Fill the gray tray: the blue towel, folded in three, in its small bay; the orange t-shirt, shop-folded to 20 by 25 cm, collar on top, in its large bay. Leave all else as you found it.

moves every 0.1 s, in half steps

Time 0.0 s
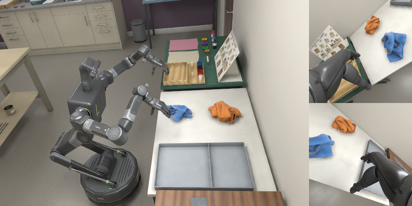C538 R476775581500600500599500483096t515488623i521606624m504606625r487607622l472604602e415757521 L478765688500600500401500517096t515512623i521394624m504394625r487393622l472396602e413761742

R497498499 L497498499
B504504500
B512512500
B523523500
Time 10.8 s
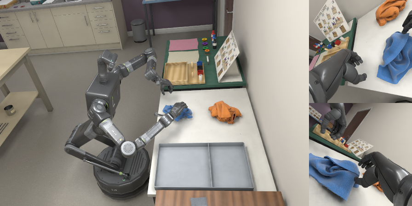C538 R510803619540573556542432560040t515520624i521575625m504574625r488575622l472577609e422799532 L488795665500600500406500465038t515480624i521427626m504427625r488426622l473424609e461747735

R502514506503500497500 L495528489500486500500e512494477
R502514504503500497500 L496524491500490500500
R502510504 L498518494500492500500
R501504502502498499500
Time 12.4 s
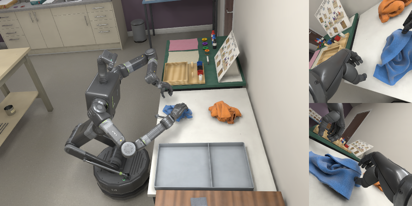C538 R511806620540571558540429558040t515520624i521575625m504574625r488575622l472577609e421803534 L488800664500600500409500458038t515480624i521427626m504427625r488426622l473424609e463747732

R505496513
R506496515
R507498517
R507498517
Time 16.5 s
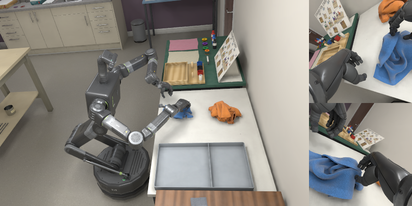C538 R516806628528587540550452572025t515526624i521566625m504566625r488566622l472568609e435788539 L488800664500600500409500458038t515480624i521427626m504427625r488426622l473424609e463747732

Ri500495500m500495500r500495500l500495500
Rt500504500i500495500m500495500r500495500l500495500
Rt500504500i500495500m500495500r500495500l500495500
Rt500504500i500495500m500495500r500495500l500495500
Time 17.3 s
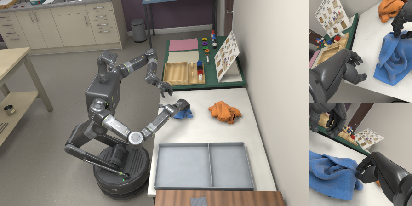C538 R516806628528587540550452572003t515535624i521553626m504553625r488553622l472555609e435788540 L488800664500600500409500458038t515480624i521427626m504427625r488426622l473424609e463747732

Rt500505500i500493498m500495500r500494500l500495500
Rt500506500m500494500l500495500
Rt500508499l500497500
Ri499497499m500499499
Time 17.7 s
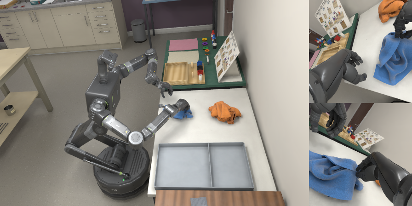C538 R516806628528587540550452572000t515537626i522551626m504547626r488547622l472549609e435788540 L488800664500600500409500458038t515480624i521427626m504427625r488426622l473424609e463747732

Rt501515495i498492497m500497498
Rt503525490i498486494m501494496
Rt504531485i498481492m501492496
hold
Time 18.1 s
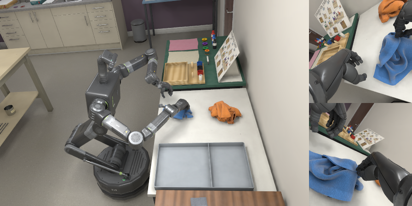C538 R516806628528587540550452572000t514545623i521550626m505547625r488547622l472549609e435788539 L488800664500600500409500458038t515480624i521427626m504427625r488426622l473424609e463747732

hold
Rt504524488
hold
hold
hold
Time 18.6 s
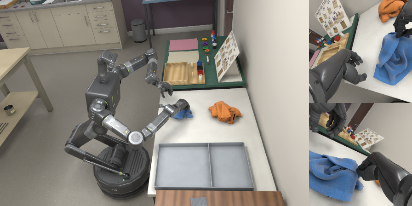C538 R516806628528587540550452572000t513545623i521549625m504547626r488547622l472549609e435788539 L488800664500600500409500458038t515480624i521427626m504427625r488426622l473424609e463747732

R498496501
hold
hold
R497496499
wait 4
R498490494t504520491i499488495m500495497r500503500l499503501 L495506493500496500500e505496491
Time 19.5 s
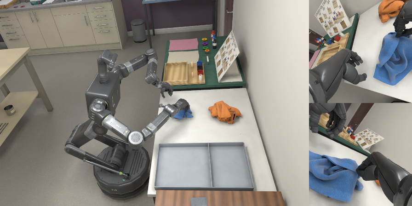C538 R516806628528587540550452572000t513545623i521549625m504547626r488547622l472549609e435788539 L488800664500600500410500457038t515480624i521427626m504427625r488426622l473424609e463747732

R495482487500504500500t503500498i500504500m499512502r499515502l497511502 L492514486499490498500e511492474
R493470479502508499500t502478502i501523502m499525501r499525502l498523501 L488524477499484498500e517488458
R492464471502510499500t502469502i500527501m499528500r499531501l501528499 L486530473500480500500e519486448
R491462469502512499500m501519499r501519498l503521498 L488534477500480500500e517482447
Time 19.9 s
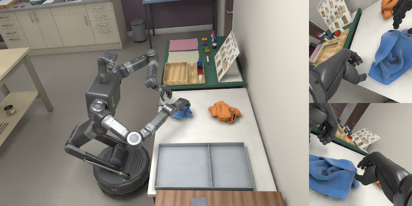C538 R515801624530587539554451568034t515522625i521571627m503573626r486576624l471575610e433786536 L486806659500600500415500448038t515480624i521427626m504427625r488426622l473424609e466745725

R491462469501510497500t500486500i500513498m501510499r501508498 L491530484500482500500e512482456
R493462468499508498500r501502498l501504499 L495528489500488500500e508486468
R494462466500508500500 L496526491500492500500e508496477
R496464465500506500500 L498524494e506504484
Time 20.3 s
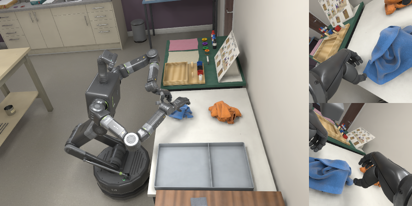C538 R514794617533587537558450565050t515514625i521579625m504579626r488580621l472582609e431782531 L485812657500600500419500441038t515480624i521427626m504427625r488426622l473424609e468742718

R498466464500506500500 L496522495500496500500
R500466465500506500500 L498520496
R500466465500506500500 L498518496500496500500
R498474470500506500500e491480484 L497512499
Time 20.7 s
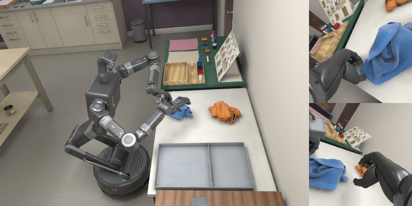C538 R515787610535587536560450562050t515514625i521579625m504579626r488580621l472582609e428779528 L485816656500600500421500439038t515480624i521427626m504427625r488426622l473424609e469744716

R500478478 L497508499500498500500
R500488489 L498502501
hold
hold
R498498501
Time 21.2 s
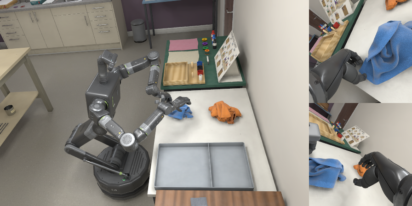C538 R515786608535587535561450562050t515514625i521579625m504579626r488580621l472582609e427777526 L485817656500600500421500439038t515480624i521427626m504427625r488426622l473424609e469745715

hold
L498500501
L498502501
L498504501
L498506501
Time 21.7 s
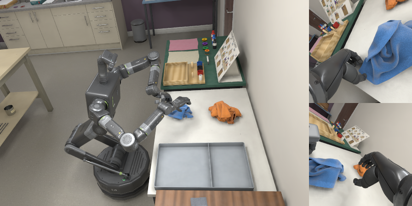C538 R515786608535587535561450562050t515514625i521579625m504579626r488580621l472582609e427777526 L485818656500600500421500439038t515480624i521427626m504427625r488426622l473424609e469746715

L498506501
L498506501
L498504501
L498506501
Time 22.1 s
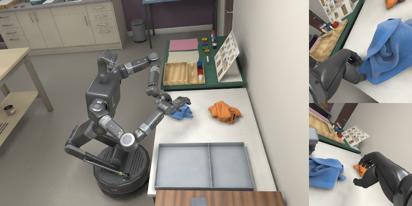C538 R515786608535587535561450562050t515514625i521579625m504579626r488580621l472582609e427777526 L485819656500600500421500439038t515479624i521427626m504427625r488426622l473424609e470746715

L498506501
L498506501
L498506501
L498498501
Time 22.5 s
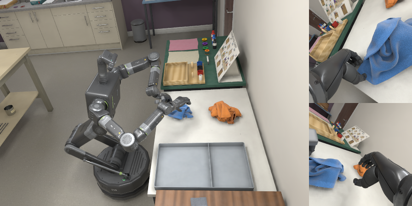C538 R515786608535587535561450562050t515514625i521579625m504579626r488580621l472582609e427777526 L485820656500600500421500439038t514479624i521427626m504427625r488426622l473424609e470747715

hold
Li500500499
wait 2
Lt501501501
Li500500501
L498500501
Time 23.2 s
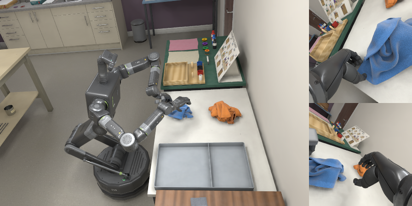C538 R515786608535587535561450562050t515514625i521579625m504579626r488580621l472582609e427777526 L485820656500600500421500439038t515479625i521427625m504427625r488426622l473424609e470747715

L498502501t501501500
hold
Lt501502500
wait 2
Lt501495500i500506500m500505500r500505500l500505500
L498502501t500495500
Li500506500m500505500r500505500l500505500
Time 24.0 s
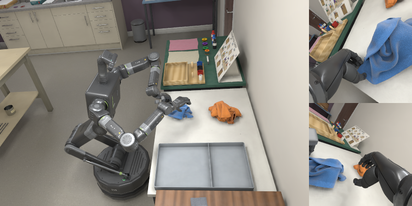C538 R515786608535587535561450562050t515514625i521579625m504579626r488580621l472582609e427777526 L485820656500600500421500439030t515476625i521432626m504431625r488431622l473429609e470747715

L499504503t500495500i500506500m500505500r500505500l500505500
Lt500495500i500506500m500505500r500505500l500505500
L499502503t500495500i500506500m500505500r500505500l500505500
Lt500494500i500506500m500505500r500505500l500505500
